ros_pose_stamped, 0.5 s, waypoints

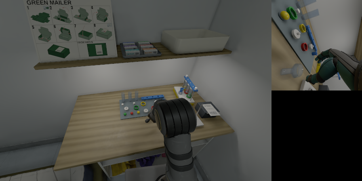R 493 -89 84, 11 -51 -85, 98 -10 19, 52, tips 13 7 105, 17 72 105, 3 72 105. Base. Camera 24 150 709, 76 -8 -64, -10 -99 0
pose: {position: {x: 0.4935, y: -0.0885, z: 0.0845}, orientation: {x: 0.730, y: 0.626, z: -0.130, w: 0.241}}
gripper: {position: 0.0525}
thumb: {thumb_x: 0.0126, thumb_y: 0.0069, thumb_z: 0.1046}
index: {index_x: 0.0175, index_y: 0.0720, index_z: 0.1051}
middle: {middle_x: 0.0032, middle_y: 0.0720, middle_z: 0.1053}
base: {forward: 0.0000, left: 0.0000, turn_left: 0.000}

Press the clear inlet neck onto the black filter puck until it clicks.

pose: {position: {x: 0.4984, y: -0.0901, z: 0.0767}, orientation: {x: 0.539, y: 0.753, z: -0.171, w: 0.338}}
gripper: {position: 0.0530}
thumb: {thumb_x: 0.0127, thumb_y: 0.0067, thumb_z: 0.1046}
index: {index_x: 0.0174, index_y: 0.0722, index_z: 0.1051}
base: {forward: 0.0001, left: 0.0001, turn_left: 0.000}
